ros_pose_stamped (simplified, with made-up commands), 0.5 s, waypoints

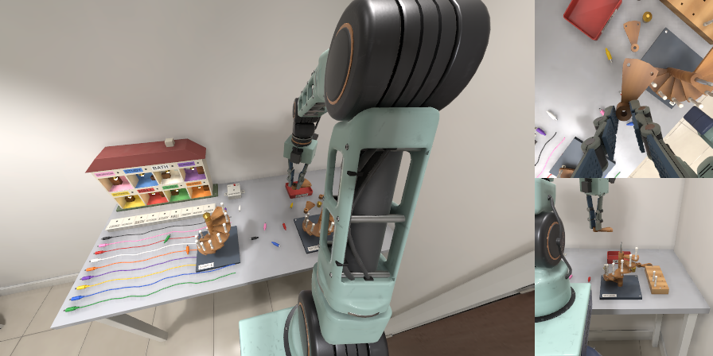R 471 -90 256, 1 0 -100, -61 -79 -1, 20. Base. Camera 2 118 729, 73 -15 -67, -21 -98 0
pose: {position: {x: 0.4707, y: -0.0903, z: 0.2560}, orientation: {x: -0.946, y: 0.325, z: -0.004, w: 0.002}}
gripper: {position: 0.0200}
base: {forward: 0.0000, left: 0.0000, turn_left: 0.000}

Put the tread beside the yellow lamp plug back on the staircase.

pose: {position: {x: 0.4026, y: -0.1739, z: 0.2640}, orientation: {x: -0.947, y: 0.321, z: 0.001, w: -0.003}}
gripper: {position: 0.0000}
base: {forward: -0.0002, left: 0.0000, turn_left: 0.000}
